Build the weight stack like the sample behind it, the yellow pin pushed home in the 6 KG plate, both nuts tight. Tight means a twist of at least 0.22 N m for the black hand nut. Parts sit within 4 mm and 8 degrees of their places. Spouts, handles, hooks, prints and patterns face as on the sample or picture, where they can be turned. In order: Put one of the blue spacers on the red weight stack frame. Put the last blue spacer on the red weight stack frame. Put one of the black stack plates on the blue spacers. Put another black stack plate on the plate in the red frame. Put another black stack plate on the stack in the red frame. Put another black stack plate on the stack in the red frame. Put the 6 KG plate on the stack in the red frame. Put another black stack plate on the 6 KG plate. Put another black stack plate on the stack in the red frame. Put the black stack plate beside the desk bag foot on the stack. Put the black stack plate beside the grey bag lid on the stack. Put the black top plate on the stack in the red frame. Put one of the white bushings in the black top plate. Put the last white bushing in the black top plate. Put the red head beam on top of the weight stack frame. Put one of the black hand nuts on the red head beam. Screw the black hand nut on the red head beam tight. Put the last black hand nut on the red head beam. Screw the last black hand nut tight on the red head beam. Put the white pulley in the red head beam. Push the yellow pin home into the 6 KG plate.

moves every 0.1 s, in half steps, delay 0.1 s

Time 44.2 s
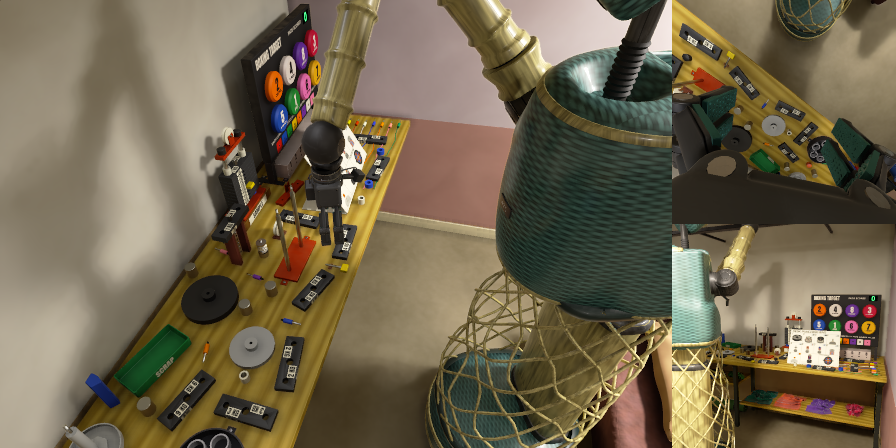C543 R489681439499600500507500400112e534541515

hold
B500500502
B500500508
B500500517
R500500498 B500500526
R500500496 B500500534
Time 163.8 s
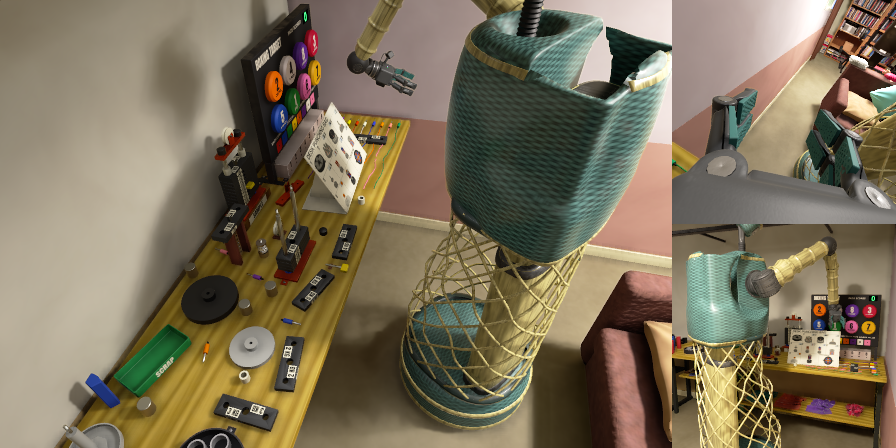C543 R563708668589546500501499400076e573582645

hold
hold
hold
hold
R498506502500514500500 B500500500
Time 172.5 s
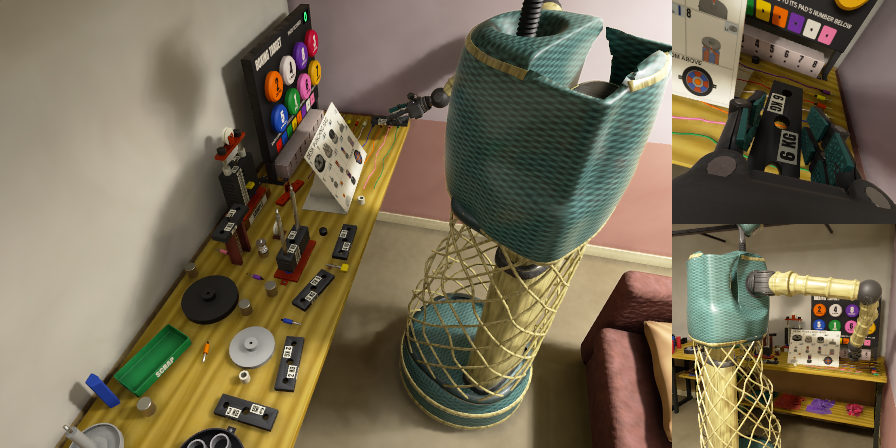C543 R549762702414546522524500597056e686653679

hold
B500500497
B500500489
B500500476
R504494498 B500500463
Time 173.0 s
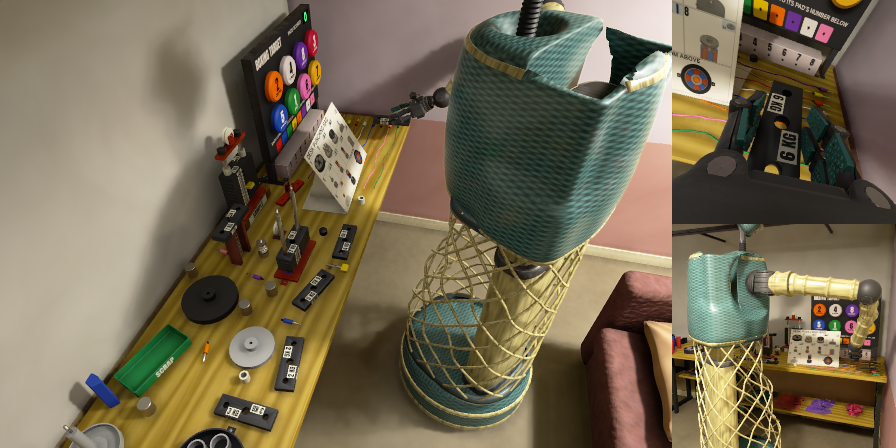C543 R553762703414546523526500596056e688653679

R506494498 B500500452
R506494498 B500500443
B500500435
B500500429
R502492496 B500500424
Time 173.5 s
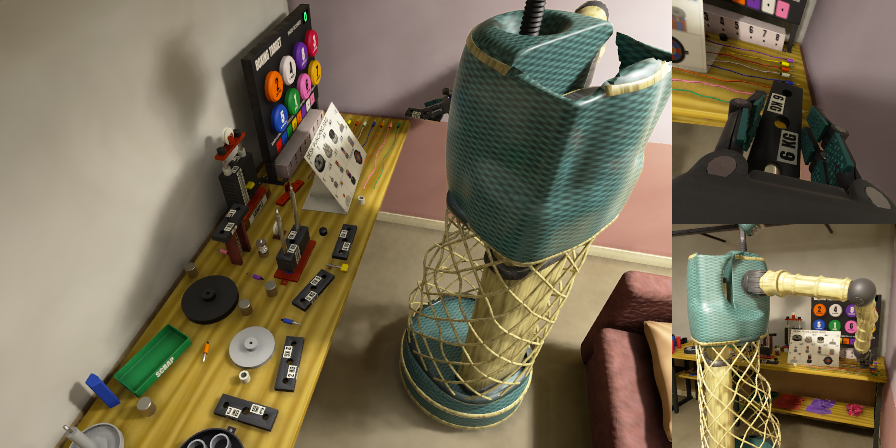C543 R595762712421546540545500589056e719653662

R502492496502500502500 B500500423
B500500424
B500500426
B501500431
B501500438
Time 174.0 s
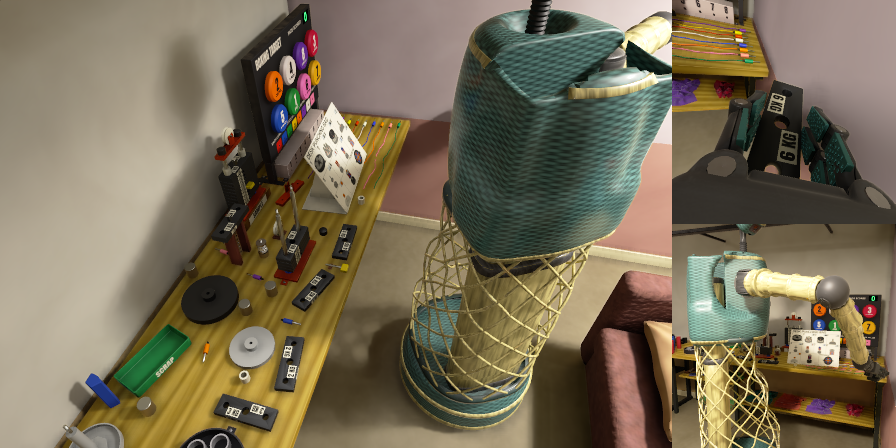C543 R654762709435545561568500573056e759653627

B500500447
R496496500 B500500458
B500500469
R494494500 B500500481
R494494500 B499500493
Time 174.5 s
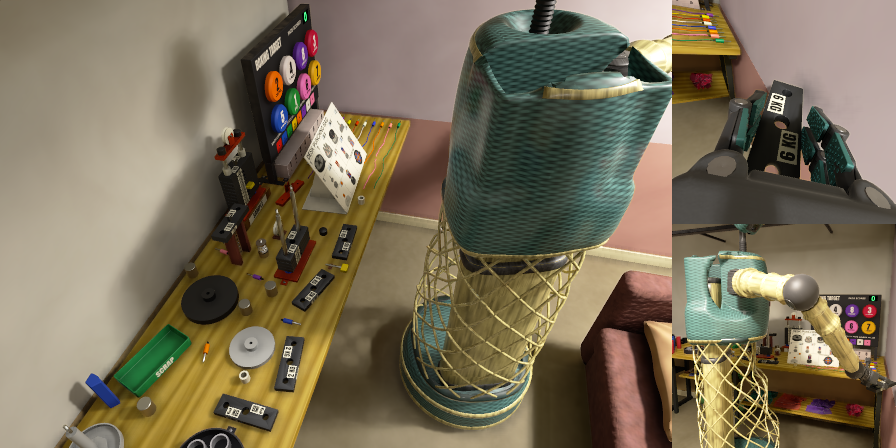C543 R687762700446545571579500561056e779654599

R492494500 B494500500
B486500501
B478500501
B469500501
B461500502
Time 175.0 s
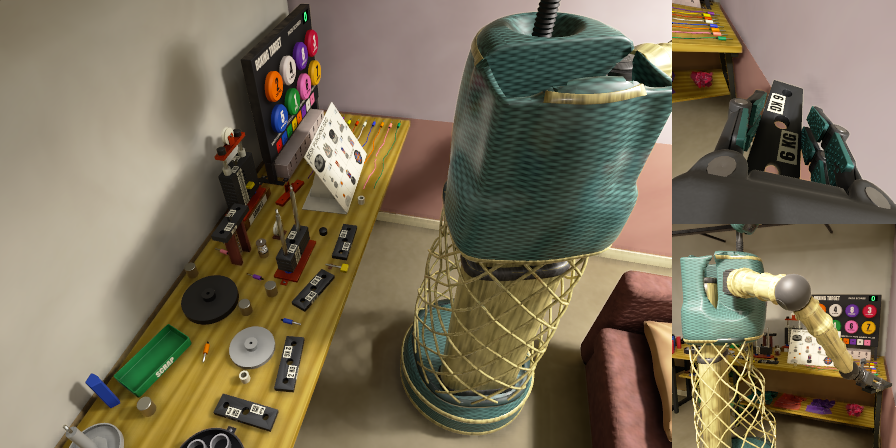C543 R688763693447545571580500560056e780653591

B454500502
B447500501
B441500501
B437500501
B433500500
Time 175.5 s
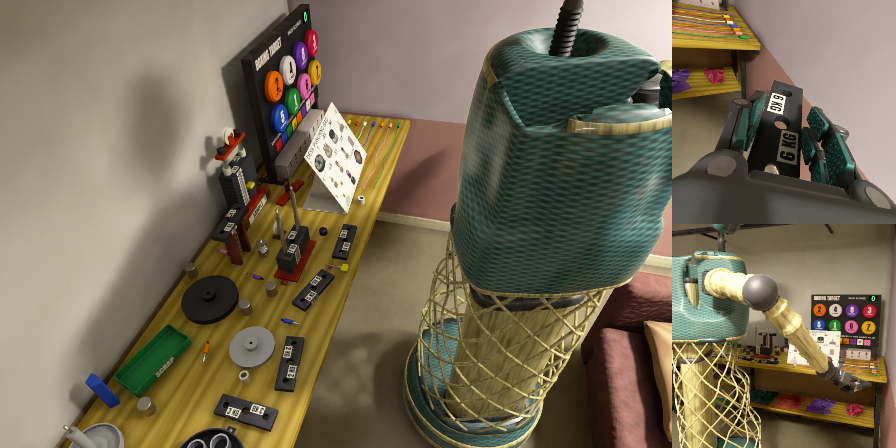C543 R688762666446545571580500560056e780653566

B431500500
B429500500
B429500500
B430500500
B432500500
